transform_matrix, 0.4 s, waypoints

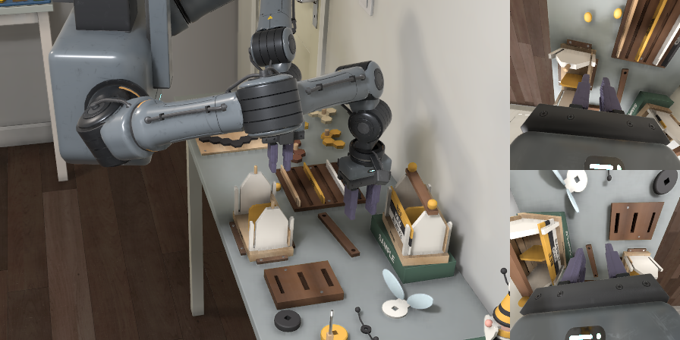R 521 -167 171, 0 0 -100, -91 -41 0, 38. L 358 28 153, 0 0 -100, 97 26 0, 22. Base. Camera 309 -1598 1165, 0 85 -53, 100 2 2
right matrix: 0.414 -0.910 -0.003 0.521 -0.910 -0.414 -0.002 -0.167 0.001 0.003 -1.000 0.171; gripper: 0.038
left matrix: -0.262 0.965 0.004 0.358 0.965 0.262 -0.002 0.028 -0.003 0.003 -1.000 0.153; gripper: 0.022
base: 0.000 0.000 0.000

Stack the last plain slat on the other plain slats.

right matrix: 0.414 -0.910 -0.003 0.521 -0.910 -0.414 -0.002 -0.167 0.001 0.003 -1.000 0.172
left matrix: -0.263 0.965 0.002 0.381 0.965 0.263 0.001 0.164 0.001 0.002 -1.000 0.066
